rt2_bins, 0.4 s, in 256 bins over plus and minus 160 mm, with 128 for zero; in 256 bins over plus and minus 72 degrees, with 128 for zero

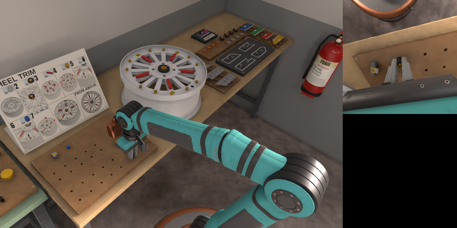R 441 57 22, 1 0 -100, -10 99 0, 11. Base. Camera -105 459 919, 48 -53 -70, -69 -72 8

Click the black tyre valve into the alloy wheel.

0 130 110 166 128 128 128 255 128 128 128
